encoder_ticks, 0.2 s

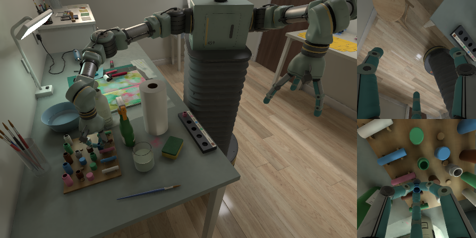R joints 82 61 -98 61 -112 88 -84, 513 -557 44, 0 0 -100, -53 -85 0, 12, tips 0 -14 146, 13 8 146, -12 7 147. L joints 110 21 -103 70 -107 112 -79, 586 131 287, 0 0 -100, 0 -100 0, 142, tips 0 82 147, 71 -41 147, -71 -41 147. Torso joints 325. Base. Camera 1094 -262 648, -76 4 -64, 6 100 0
2976,2744,931,2742,772,3051,1090,12,0,-14,146,13,8,146,-12,7,147,3305,2284,881,2846,830,3323,1149,142,0,82,147,71,-41,147,-71,-41,147,325,0,0,2048

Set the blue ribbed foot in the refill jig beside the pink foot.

2977,2744,931,2742,772,3051,1090,0,0,-3,141,0,0,138,2,-1,138,3305,2284,881,2846,830,3323,1150,142,0,82,147,71,-41,147,-71,-41,147,325,0,0,2048
